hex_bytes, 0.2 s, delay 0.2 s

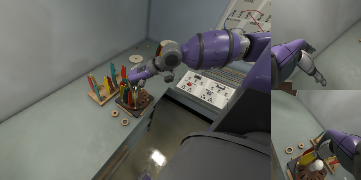R -2 376 318, -10 100 1, -99 -10 11, 0, tips 16 41 124, 17 54 126, 7 45 63, -10 43 56. L -461 145 44, 0 100 0, 65 0 -76, 96, tips 15 12 123, 21 -106 124, 4 -106 125, -13 -107 122. Base. Head -41 49. Camera 557, 0 76 65, 100 0 0

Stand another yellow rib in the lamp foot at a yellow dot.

8007EB8587EE7F47FEFFF800800800800800800800800800800800800800800800800800800000800800800800800800800800800800800800800800800800800
